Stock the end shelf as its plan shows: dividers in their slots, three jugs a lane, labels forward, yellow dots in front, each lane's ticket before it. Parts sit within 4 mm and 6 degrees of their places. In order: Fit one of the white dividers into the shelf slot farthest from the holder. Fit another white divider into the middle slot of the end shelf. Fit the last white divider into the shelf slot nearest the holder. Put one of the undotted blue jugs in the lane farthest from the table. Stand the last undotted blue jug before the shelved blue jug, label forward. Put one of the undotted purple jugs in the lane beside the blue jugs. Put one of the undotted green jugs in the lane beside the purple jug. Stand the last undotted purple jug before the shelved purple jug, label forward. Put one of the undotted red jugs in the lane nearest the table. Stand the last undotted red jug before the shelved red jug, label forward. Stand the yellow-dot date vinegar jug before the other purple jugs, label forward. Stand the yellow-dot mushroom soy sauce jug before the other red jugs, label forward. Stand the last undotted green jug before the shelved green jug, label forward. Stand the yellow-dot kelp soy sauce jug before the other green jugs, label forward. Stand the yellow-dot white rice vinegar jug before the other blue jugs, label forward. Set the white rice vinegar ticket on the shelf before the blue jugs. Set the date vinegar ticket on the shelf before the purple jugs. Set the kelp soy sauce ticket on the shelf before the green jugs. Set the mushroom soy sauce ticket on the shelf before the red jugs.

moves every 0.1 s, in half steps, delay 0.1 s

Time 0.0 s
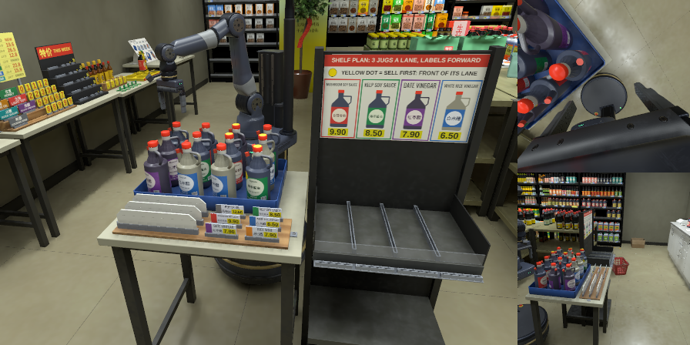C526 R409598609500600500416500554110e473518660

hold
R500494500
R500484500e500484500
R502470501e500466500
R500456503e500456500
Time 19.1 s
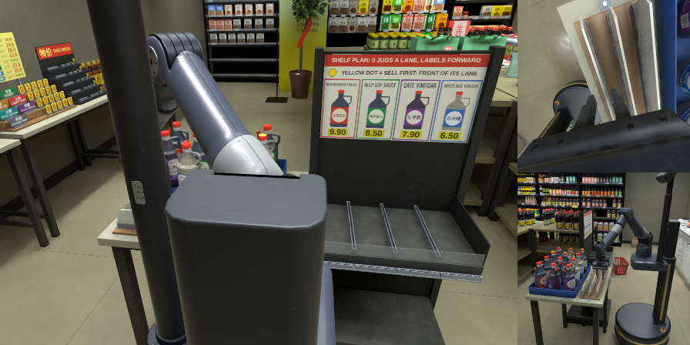C526 R416637476500600500518500598030e458522428

hold
hold
R504498498
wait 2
R501498498
hold
R501500498
R500516500500498500500
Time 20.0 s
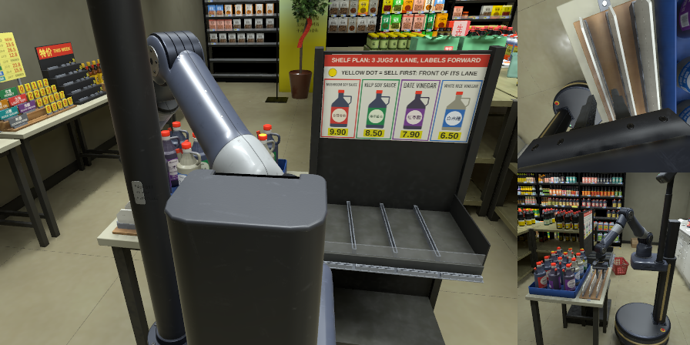C526 R417637476500600500518500598030e458522427

R498536503
R499544502
R500540500
R501522498
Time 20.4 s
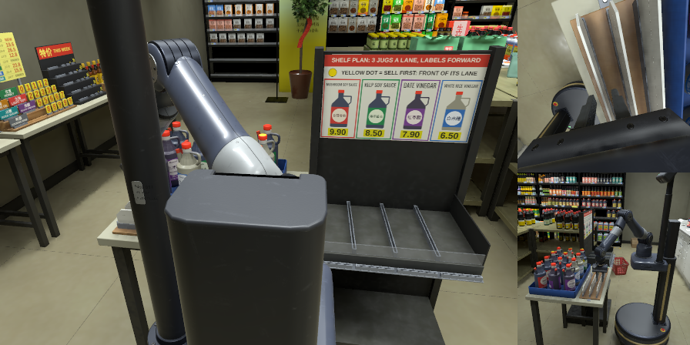C526 R416644476500600500518500598030e456528430

R501506498
hold
hold
hold
R501498498500500500470
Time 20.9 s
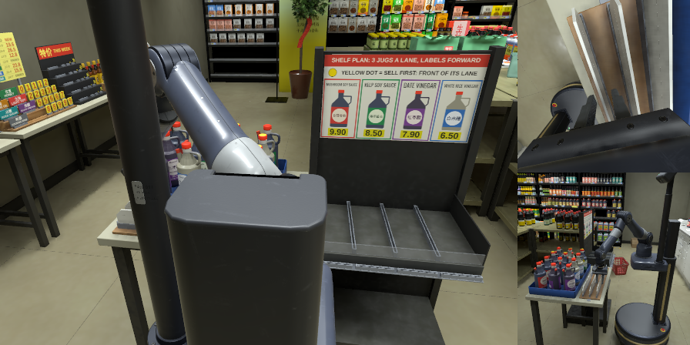C526 R416646476500600500518500598030e455528431

hold
hold
hold
hold
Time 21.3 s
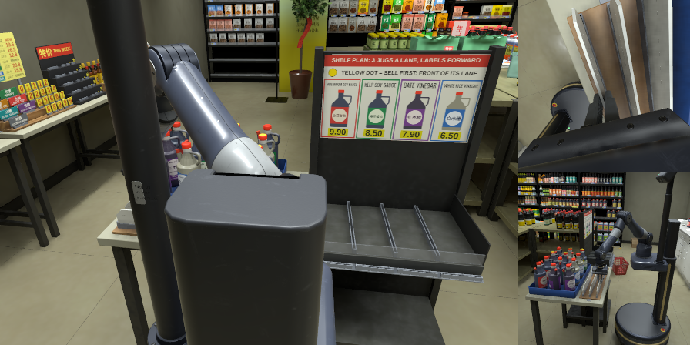C526 R416646476500600500518500598003e455528431

hold
R501484498
R501456498
R515428503
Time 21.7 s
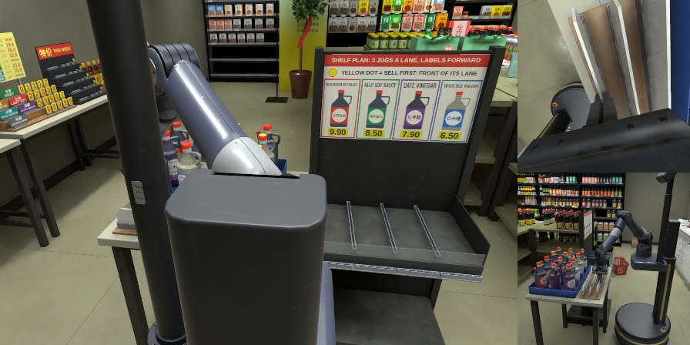C526 R416642476500600500518500598003e456526429

R540410509
R569414518
R596434525
R614456521
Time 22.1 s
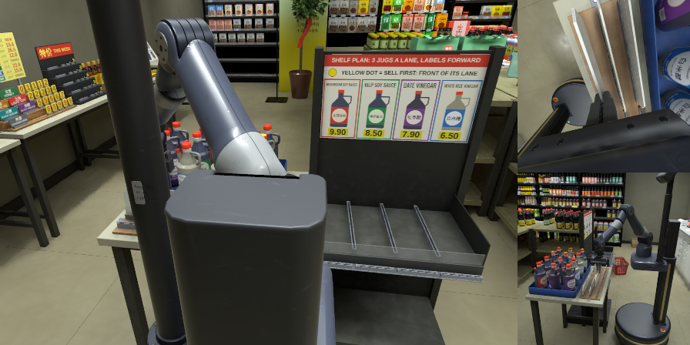C526 R433624481500600500518500598003e468514426

R622468509
R623476498
R624484489
R625490485498504499500
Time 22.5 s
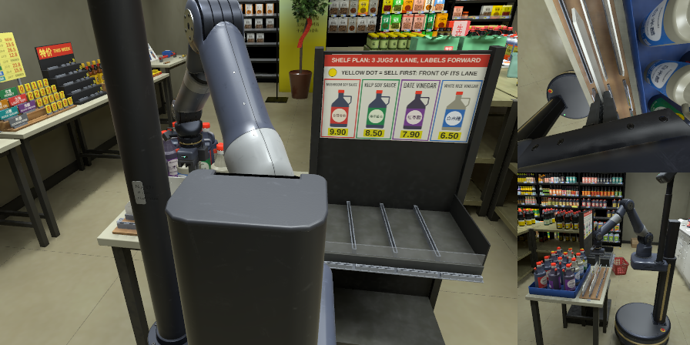C526 R456620481500600500518500598003e483505423

R625494482498512499500
R624496479501520498500
R626498476501526498500
R628498474500530500500
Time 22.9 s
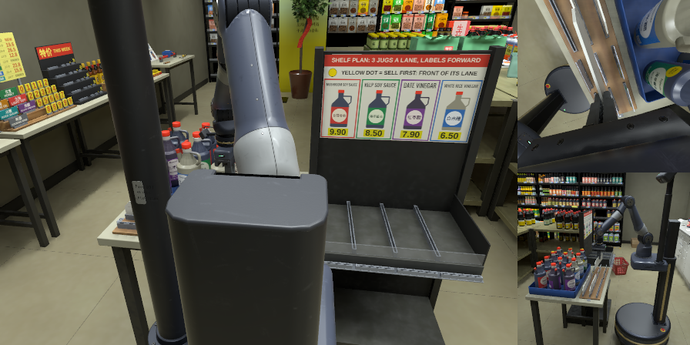C526 R483620477500600500531500595003e496500419

R624498476500532500500
R624498476498534499500
R624498476500536497500
R625500475500540497500
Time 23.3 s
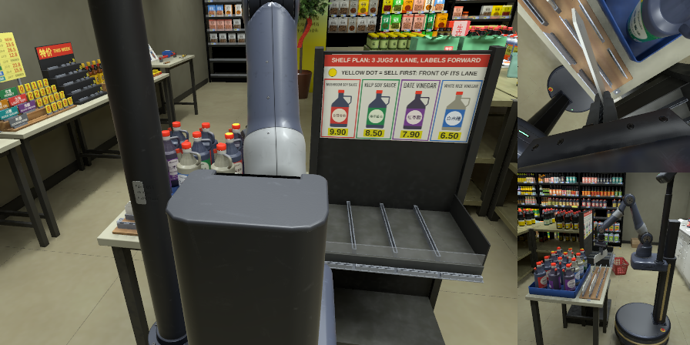C526 R514619471500600500557500582003e507498415

R625500477501540498500
R625500477500540500500
R624498476500542500500
R624498476498542499500
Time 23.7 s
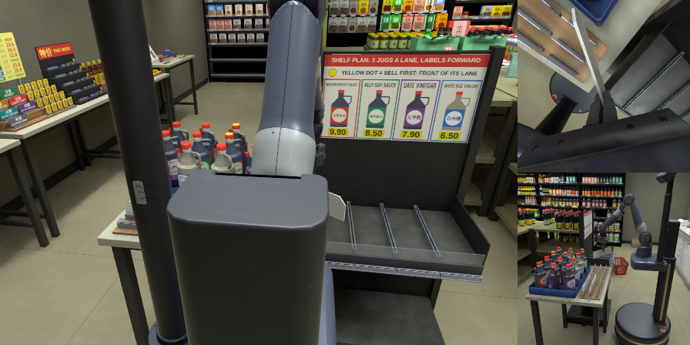C526 R537619466499600500577501564003e519498413

R625498477500542497500
R626502480500542497500
R625504482501542498500
R628508484500542500500
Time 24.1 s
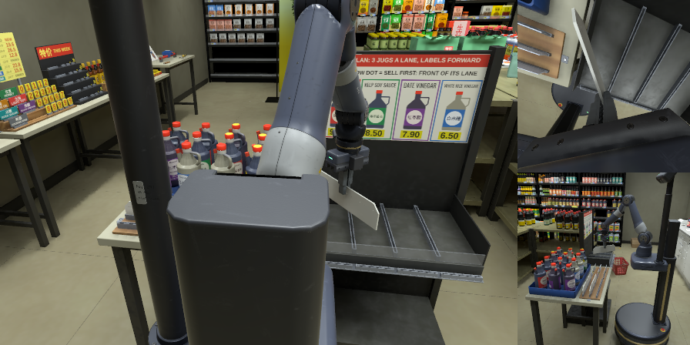C526 R565620462500600500593500537003e532501413

R624512489500540500500
R624518493500538497500
R623524498500536497500
R622530502500534500500
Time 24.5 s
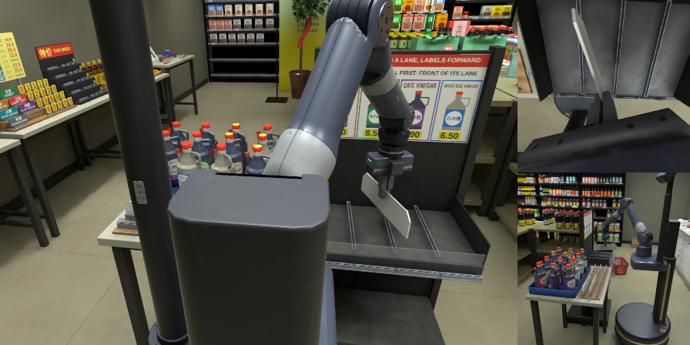C526 R592624460500600500600500509003e547509415

R620536508500532500500
R611538511500530497500
R593536511500524497500
R573530511501516498500
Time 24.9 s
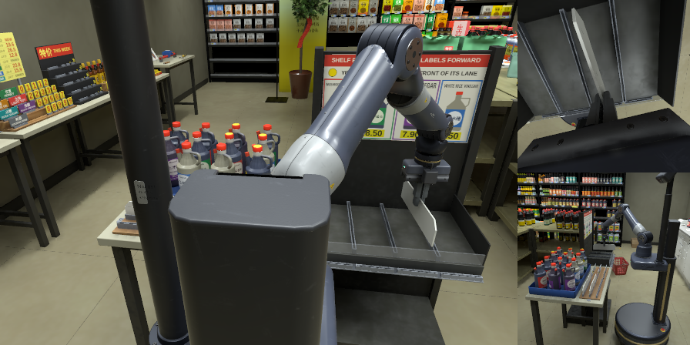C526 R616632462499600499599501487003e562524419

R555524510501510498500
R532514506501506498500
hold
R500498500
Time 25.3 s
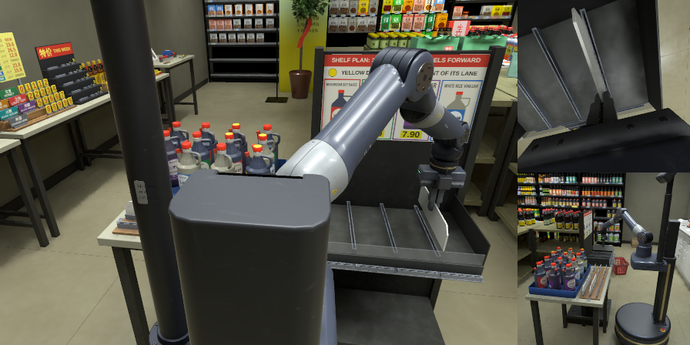C526 R624636463500600500598500482003e567531420

hold
hold
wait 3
R496498499
hold
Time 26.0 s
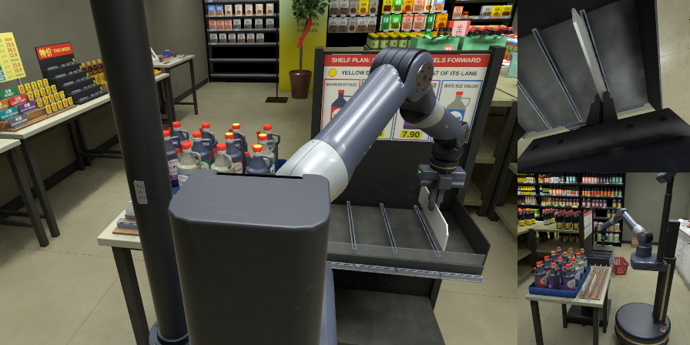C526 R624636463500600500598500482003e567531420

R497498500
hold
hold
R503504510500502500500
R508510523
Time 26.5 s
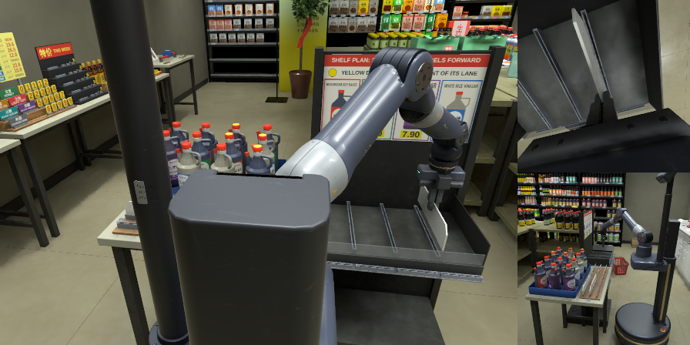C526 R624636465500600500598500482003e567532421

R509514529
R508514526
R504520515
R499526504
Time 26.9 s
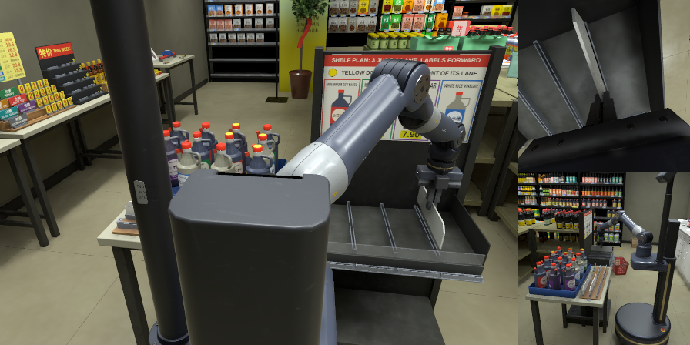C526 R626640470500600500598500482003e569538424

R498528499
R498528499
R500526500
R498524499
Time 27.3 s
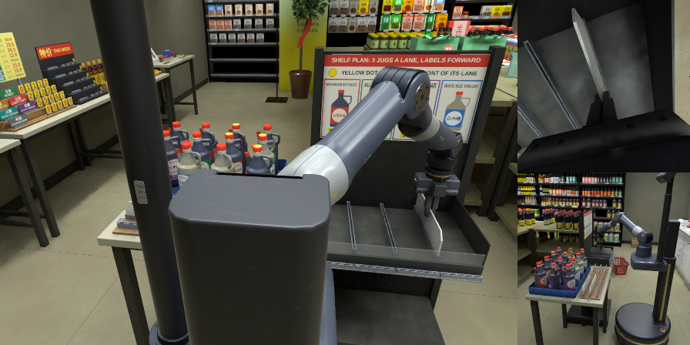C526 R626646470500600500598500482003e570542425

R500516497
hold
hold
R498498499
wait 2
R498498499500500500527
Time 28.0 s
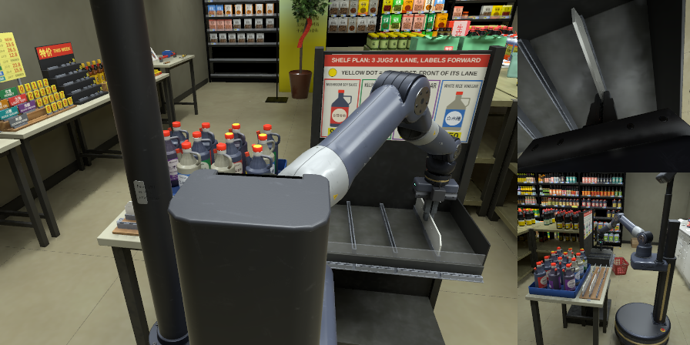C526 R626649470500600500598500482003e571543425

hold
hold
hold
hold
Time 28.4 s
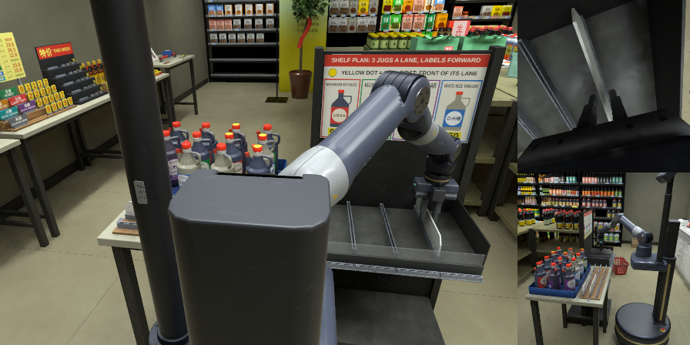C526 R626649470500600500598500482030e571543425

hold
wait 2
R500482497
R500454497
R479438487500496500500
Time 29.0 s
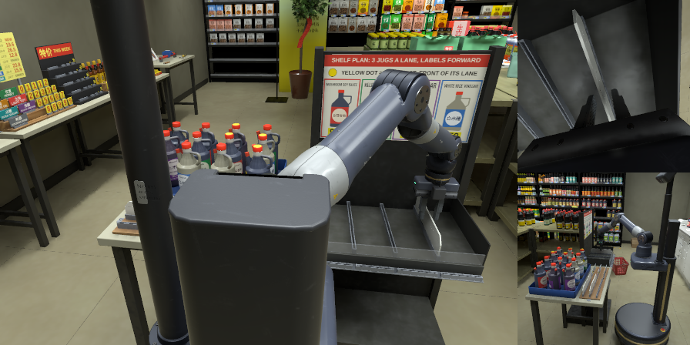C526 R626644470500600500598500482030e570541425

R442444468500490500500
R407460465500484500500
R382480479500480500500
R370494495500476500500
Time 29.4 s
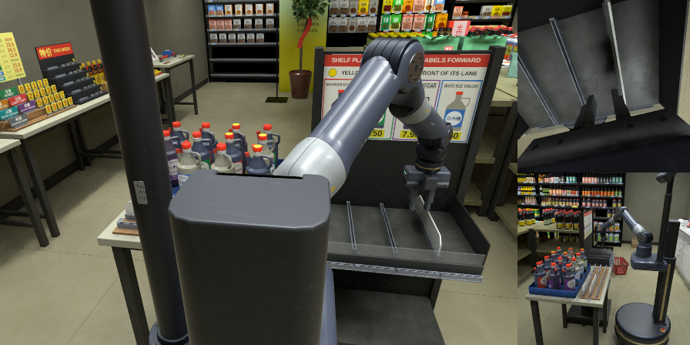C526 R608636464500600500600500493030e559523421

R370500505500476500500
R371500510500474500500
R372500513499474502500
R371498515499472502500
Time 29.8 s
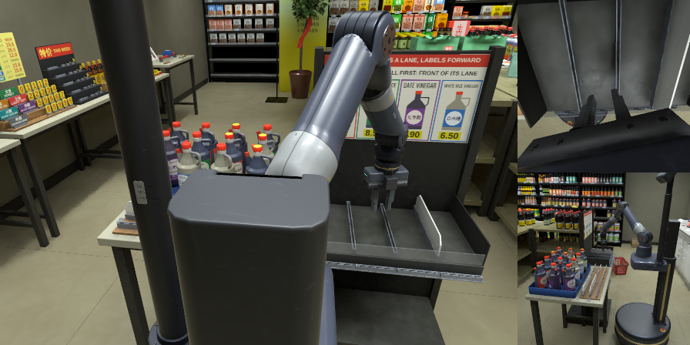C526 R579636466501600500599499512030e545513423

R372498516500470500500
R372498516500470500500
R372500516500470503500
R372500516500468503500
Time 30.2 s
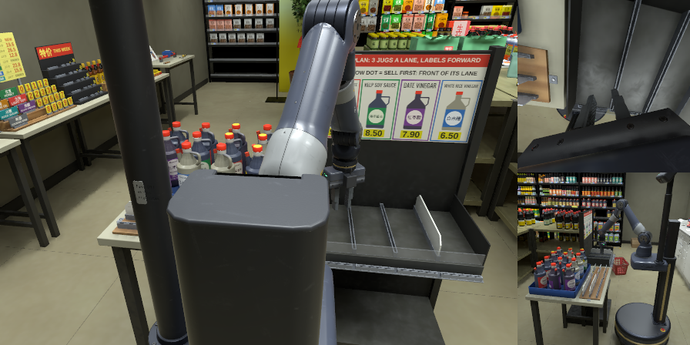C526 R551636470501600500594499534030e530508426

R372500516500468500500
R372500516500468500500
R372500516500468503500
R371498517500466503500
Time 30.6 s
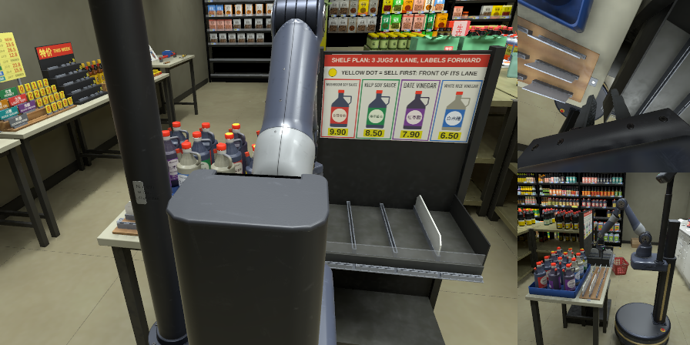C526 R523636474501600500583499556030e515507428

R374498517500466503500
R372500516500468503500
R372500516500468500500
R373500519500468500500
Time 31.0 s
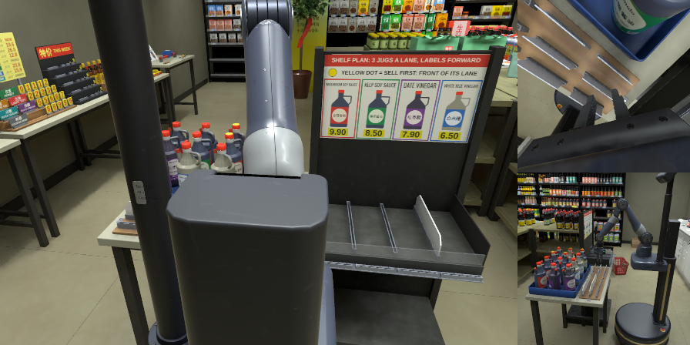C526 R495636477501600500566499575030e499508430

R373500519500470503500
R372500516500470503500
R372498516502470501500
R374500517500472500500
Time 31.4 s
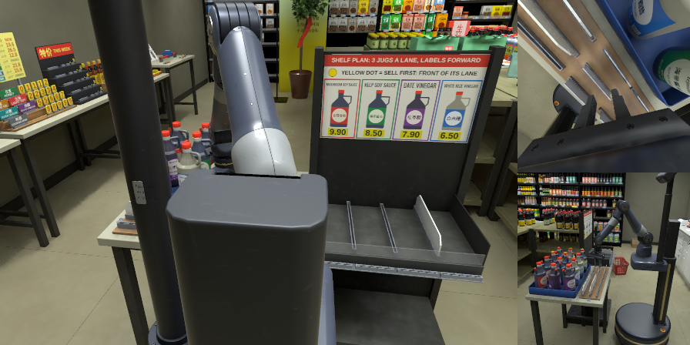C526 R467636481501600501547499588030e484511431

R374500517499474502500
R377500517500476503500
R374498517500476503500
R383498514500478500500
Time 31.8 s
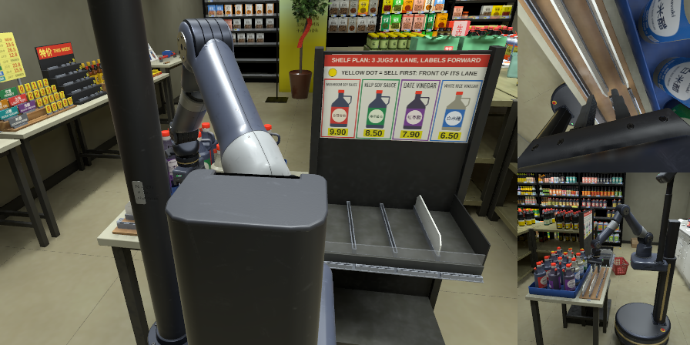C526 R439637485501600500529500596030e470519433

R397500512500484500500
R417500512502488501500
R440498508500490503500
R463498503
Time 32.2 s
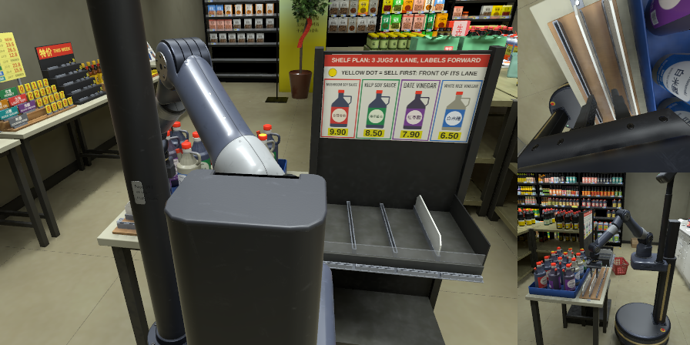C526 R420637487501600500519500598030e460527433

R484498501
hold
hold
hold
hold
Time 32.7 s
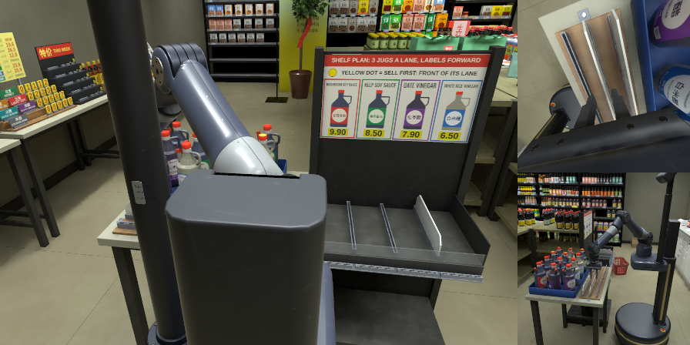C526 R417637488500600500519500598030e459528433

hold
R504498498
R505498496
R504498498
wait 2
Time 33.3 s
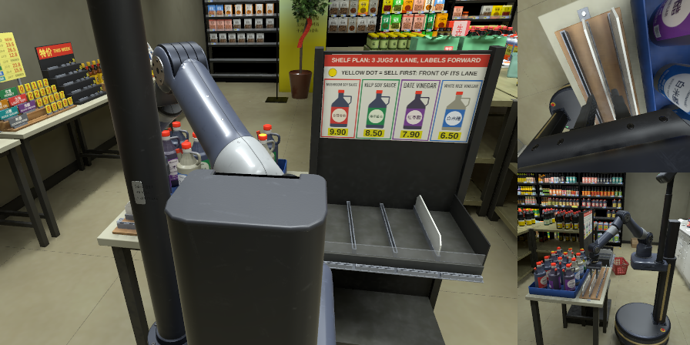C526 R418637488500600500519500598030e459528433

hold
R503518502
R505538506500498500500
R504546505
R503540500
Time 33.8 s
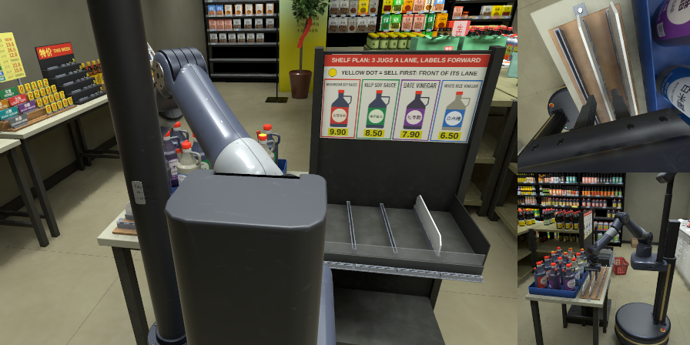C526 R418645489500600500518500598030e458532436

R502524497
hold
hold
hold
hold
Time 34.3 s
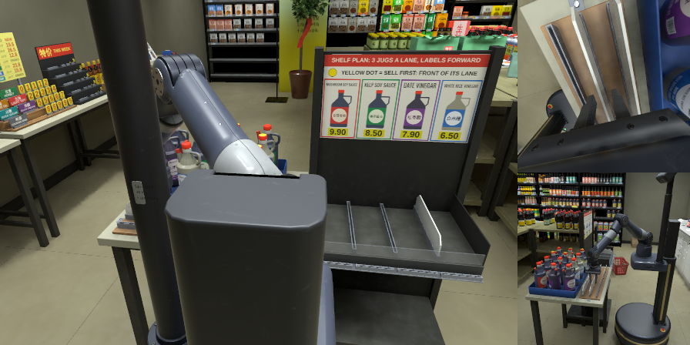C526 R418647489500600500518500598030e457534437

R501498498500500500470
hold
hold
hold
hold
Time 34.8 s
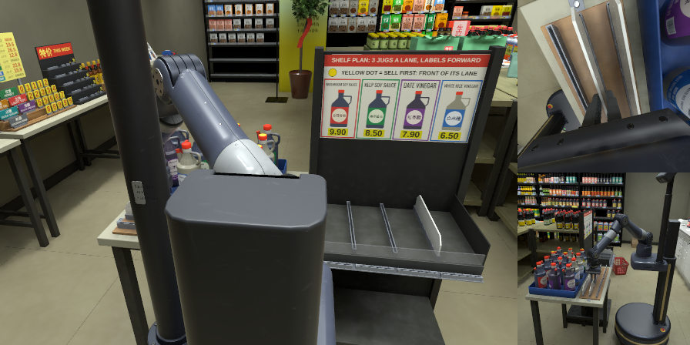C526 R418647489500600500518500598004e457534437

hold
R501484498
R501456498
R514430488502504501500
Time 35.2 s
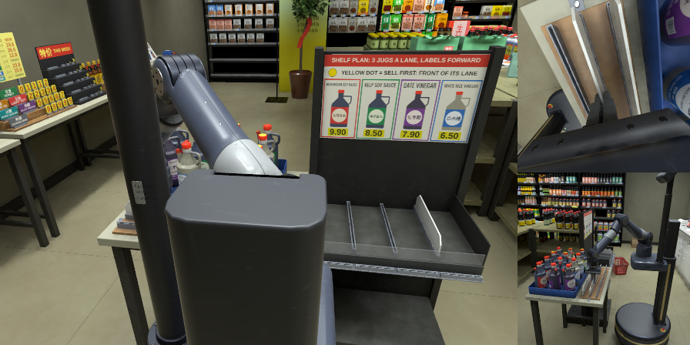C526 R418644489500600500518500598003e458531436

R534416470501510498500
R558424451500516500500
R581448436500520500500
R601468435500524500500
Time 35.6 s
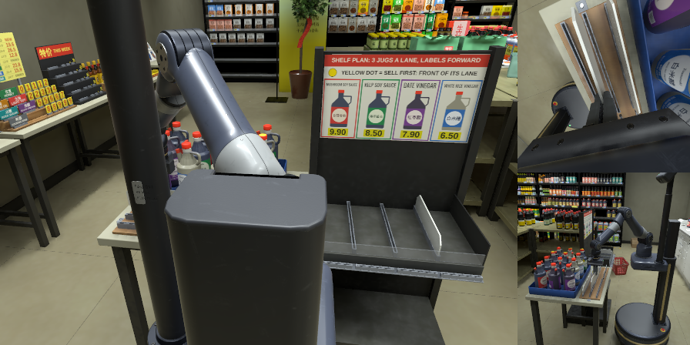C526 R427629481500600501526499596003e468514426

R610482447498526499500
R620488461498528499500
R624490472500530500500
R627492479500532500500
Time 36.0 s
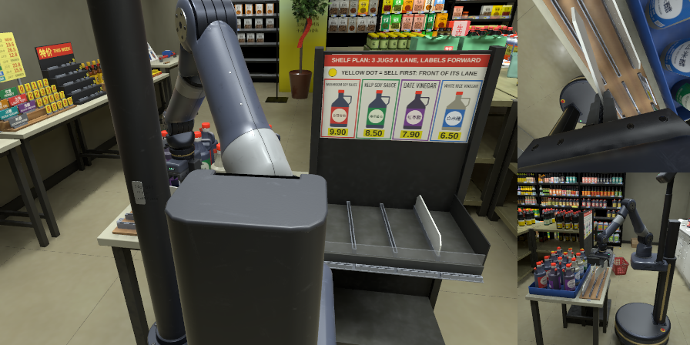C526 R452625471500600500545500589003e481503419

R626496483498532499500
R625498487500534497500
R627498491501534498500
R628498494500534500500
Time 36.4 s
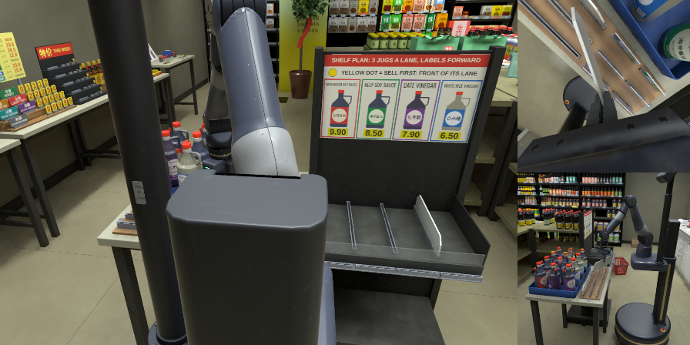C526 R479625468500600500566500575003e495499417

R626500493498536499500
R628500494500536497500
R629500493501536498500
R628498494501536498500
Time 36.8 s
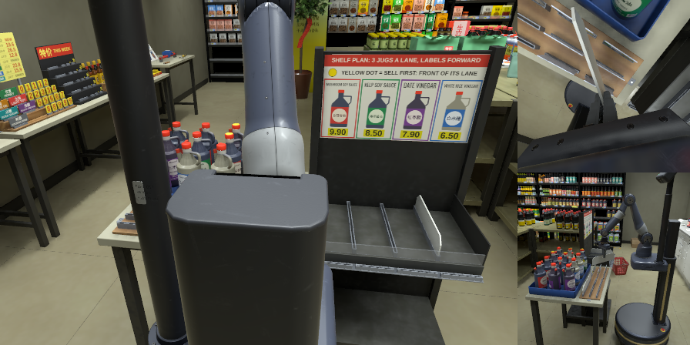C526 R507625466500600500584500555003e507498416

R628498494501536498500
R628500494498534499500
R628502497498534499500
R629506500501534498500
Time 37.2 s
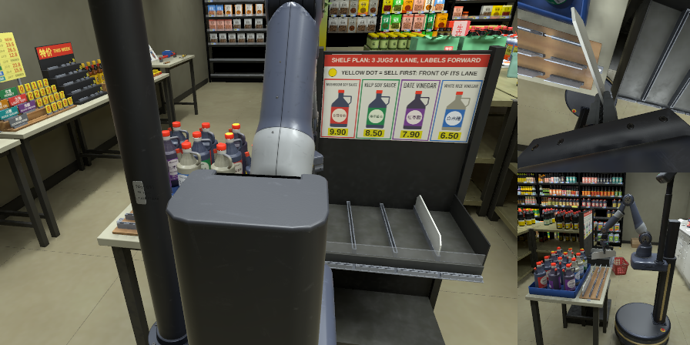C526 R534625465500600500595500531003e520499416

R628510504501532498500
R627512509498530499500
R628516511498530499500
R625520515501528498500
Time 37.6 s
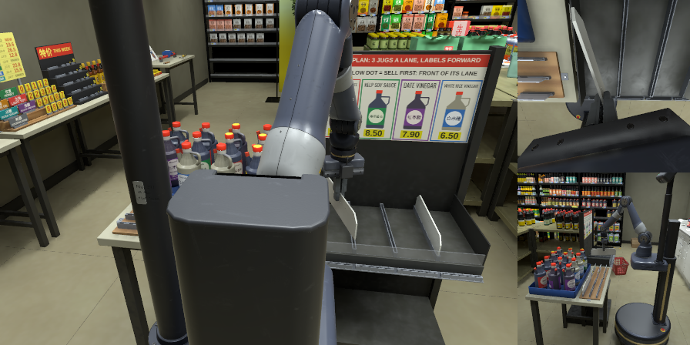C526 R562627466500600499600500507003e535505419

R623524518501526498500
R614526521501524498500
R601526521500520497500
R576522518500514497500
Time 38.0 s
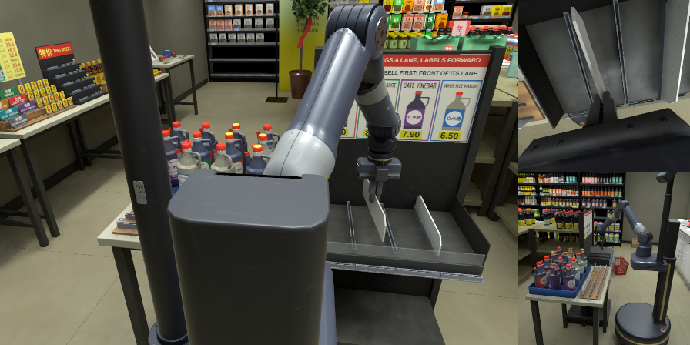C526 R587632469500600500599500488003e549516423

R555516516500510500500
R535510510
hold
R501498498501500498500
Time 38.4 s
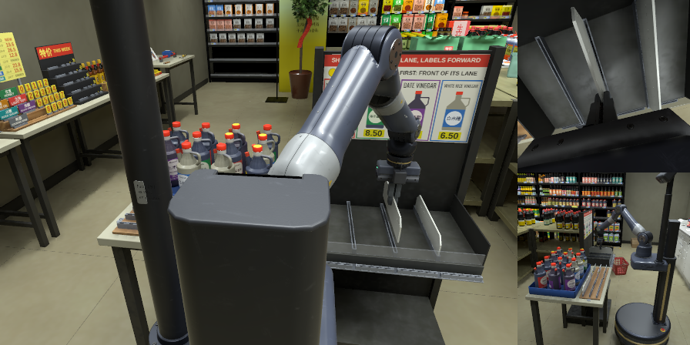C526 R598636472500600499598500482003e554522425

hold
hold
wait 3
R497498500
hold
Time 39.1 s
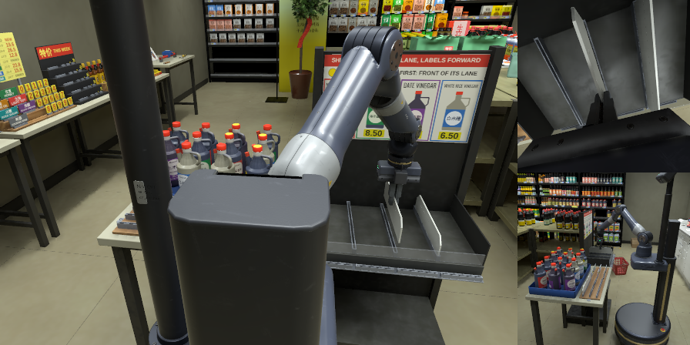C526 R598636472501600500598499482003e554522425

hold
hold
R500512507
R499526514499500502500
R499530512
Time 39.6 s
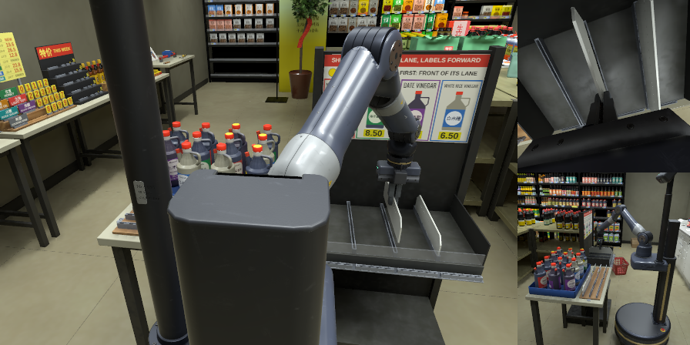C526 R598638474500600499598500482003e555525427

R499528504
R498528499
R498530496
R500528497
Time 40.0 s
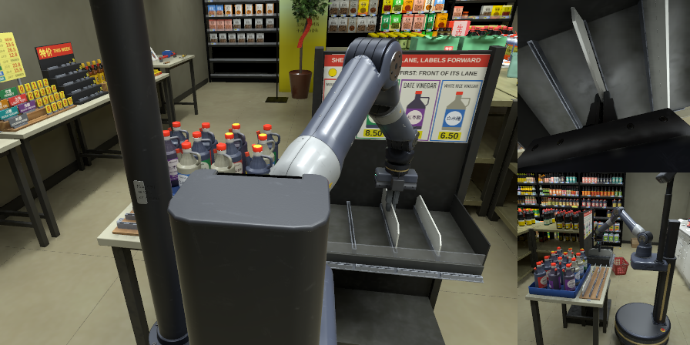C526 R598644475500600499598500482003e557529429

R498526499
R498516499
hold
hold
